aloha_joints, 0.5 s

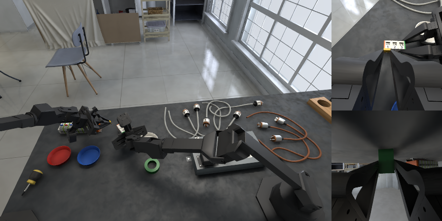R joints 66 55 57 -65 35 83, 444 117 830, 75 39 -53, -46 89 -1, 24. L joints 25 13 113 62 29 93, 463 183 889, 34 -63 -70, -88 -47 -1, 11. Camera -79 -11 1472, 71 -9 -70, -13 -99 0
[0.444, 0.227, 1.972, 1.088, 0.498, 1.628, 0.16, 1.145, 0.958, 1.001, -1.141, 0.616, 1.447, 0.37]

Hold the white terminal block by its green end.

[0.500, 0.339, 1.852, 1.059, 0.483, 1.701, 0.01, 1.145, 0.958, 1.001, -1.142, 0.616, 1.448, 0.21]
